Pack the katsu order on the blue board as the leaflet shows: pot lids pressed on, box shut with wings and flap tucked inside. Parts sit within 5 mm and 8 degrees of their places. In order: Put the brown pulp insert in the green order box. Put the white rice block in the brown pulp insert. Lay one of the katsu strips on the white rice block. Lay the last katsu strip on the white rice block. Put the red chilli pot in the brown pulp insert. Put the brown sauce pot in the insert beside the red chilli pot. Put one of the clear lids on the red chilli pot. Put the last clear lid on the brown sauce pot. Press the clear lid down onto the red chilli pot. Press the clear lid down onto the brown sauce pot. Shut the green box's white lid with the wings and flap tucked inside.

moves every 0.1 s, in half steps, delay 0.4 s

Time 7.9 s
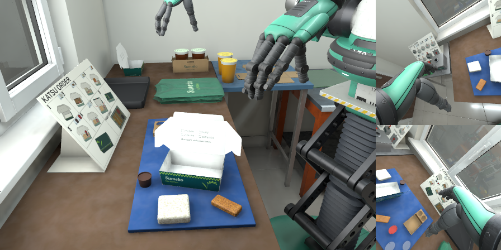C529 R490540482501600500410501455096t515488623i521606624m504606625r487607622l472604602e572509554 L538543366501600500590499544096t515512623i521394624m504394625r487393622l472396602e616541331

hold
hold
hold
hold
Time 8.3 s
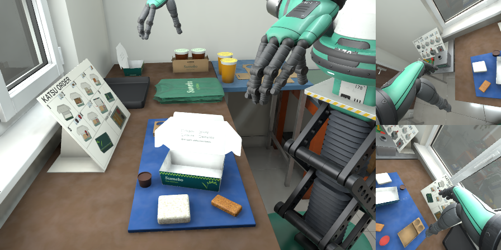C529 R480540475501600500414501448096t515488623i521606624m504606625r487607622l472604602e553509553 L538543363501600500586499551096t515512623i521394624m504394625r487393622l472396602e620541336

hold
R501498503
R501500507500504500500
R500502513500508500500e506502505
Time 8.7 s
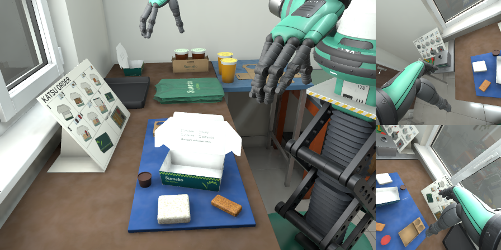C529 R481540475501600500414500448096t515488623i521606624m504606625r487607622l472604602e553509553 L539543363500600500586499551096t515512623i521394624m504394625r487393622l472396602e620541336

R497506519498510499500e510502507
R496508525498512499500e511508510
R496510529498514499500e511514513
R496510529498518499500e513514514
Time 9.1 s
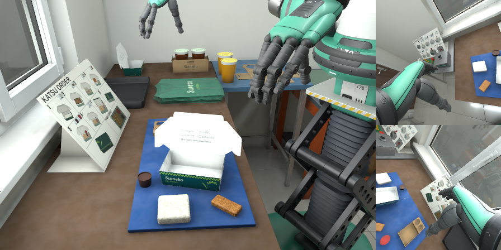C529 R481540476501600500413501450096t515488623i521606624m504606625r487607622l472604602e553510553 L539543363500600500586499551096t515512623i521394624m504394625r487393622l472396602e620541336

R496514529496518498500e513516514
R496518529495520497500e511518513
R497520528494520499500e513520514
R499522524494520499500e510526512
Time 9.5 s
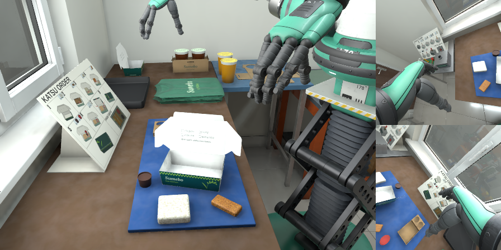C529 R480542481501600498409500458096t515488623i521606624m504606625r487607622l472604602e555511555 L539543363500600500586499551096t515512623i521394624m504394625r487393622l472396602e620541336

R500524518495518497500e504528509
R501524512495516497500e503530508
R501524507494516499500e500528504
R500522500494514499500e498526504
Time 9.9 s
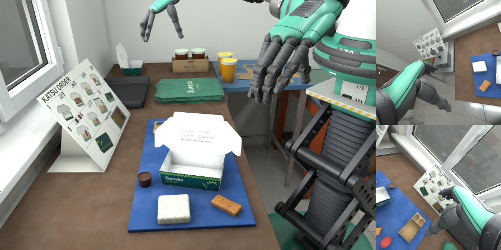C529 R479546487502600493404500472096t515488623i521606624m504606625r487607622l472604602e558515558 L539543363500600500586499551096t515512623i521394624m504394625r487393622l472396602e620540336

R500520496496512500500e494522499
R501518494496512500500e492522498
R500516491496510500500e492520498
R501510489496508500500e492516498
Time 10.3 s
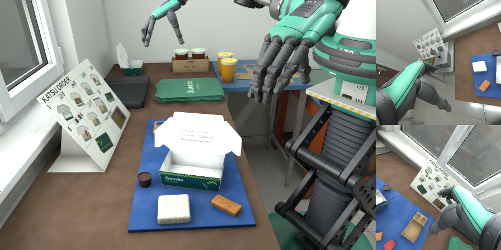C529 R479551489502599488401500484096t515488623i521606624m504606625r487607622l472604602e559521560 L539543363500600500586499551096t515512623i521394624m504394625r487393622l472396602e620541336

R501510489498506499500e492514498
R501508489497506501500e493510496
R500506491
R501502494500504500500
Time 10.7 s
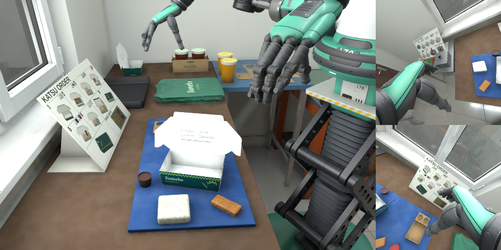C529 R479554487501599485400500492096t515488623i521606624m504606625r487607622l472604602e558525560 L539543363500600500586499551096t515512623i521394624m504394625r487393622l472396602e620540336

R502500496500502500500
hold
hold
hold
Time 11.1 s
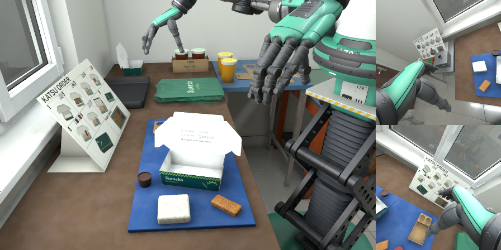C529 R479556485501599483400500495096t515488623i521606624m504606625r487607622l472604602e557528559 L539543363501600500586499551096t515512623i521394624m504394625r487393622l472396602e620541336

hold
Ri498500500m500487500r500495501
Ri496500500m500461491r500472499l501485506
Ri495500500m501444468r501440477l505454502
Rm502454454r502442452l507437477
Ri498500500m502477460r505467448l506453454
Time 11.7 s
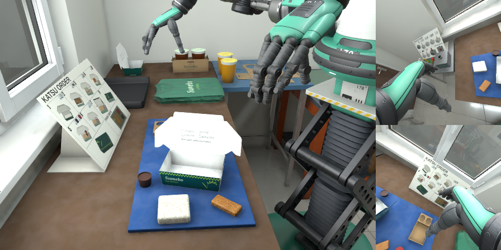C529 R479556485501599483400500496096t515488623i521606624m504606625r487607622l472604602e556528559 L539543363500600500586499551096t515512623i521394624m504394625r487393622l472396602e620541336

Rm501494479r503492468l504482457
Rr500499492l500499479
Rr500500496l501500495
R499506502t500504501i500496501l501500498
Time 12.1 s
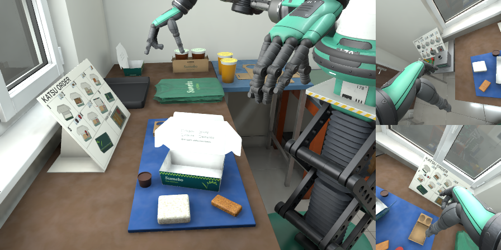C529 R479556485501599483400500496074t515488623i516604624m505550596r488548599l474557603e556528559 L539543363500600500586499551096t515512623i521394624m504394625r487393622l472396602e620541336

R498522504t500510501i500490501
R499544506t500511501i500489501
R499568511t500513500i500487500
R500584513t500512500i500487500
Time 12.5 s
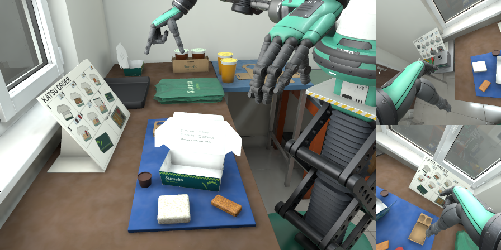C529 R479556485501599483400500496072t515488623i516605624m506544575r490540569l478538562e557528559 L539543363500600500586499551096t515512623i521394624m504394625r487393622l472396602e620541336

R499596515t500513500i500487500e513504509
R498600517t500514500i500487500
R496600516t500512500i500488500
R498604517t500510500i500488500
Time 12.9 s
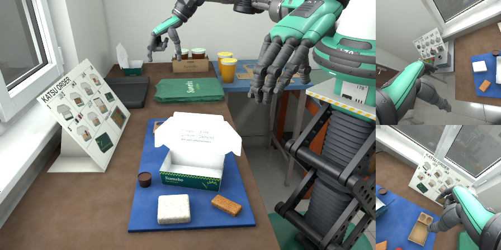C529 R479565486501599483400500496053t515500624i516593625m506544575r490540566l479539560e558527560 L539543363500600500586499551096t515512623i521394624m504394625r487393622l472396602e620541336

R499604515t500509500i500496500
R499602515t500507500i500496500
R499600515t500506499i500492499m500500499l500500499
R499594515t500499500i499500500
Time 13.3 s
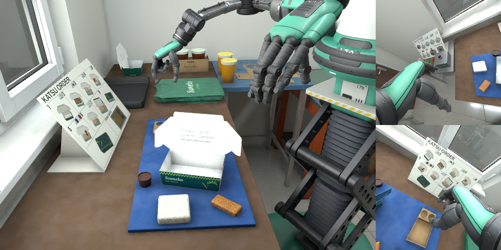C529 R478586489501599483400500496028t515516624i516576625m506544575r490540566l479539560e560528561 L539543363500600500586499551096t515512623i521394624m504394625r487393622l472396602e620540336

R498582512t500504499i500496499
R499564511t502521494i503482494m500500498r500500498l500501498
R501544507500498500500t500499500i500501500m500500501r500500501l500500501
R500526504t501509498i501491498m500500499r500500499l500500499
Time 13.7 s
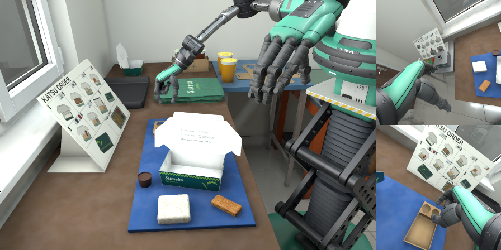C529 R477607493501599483400500497015t515525624i516568625m506543574r490540566l479539560e557530560 L539543363500600500586499551096t515512623i521394624m504394625r487393622l472396602e620541336

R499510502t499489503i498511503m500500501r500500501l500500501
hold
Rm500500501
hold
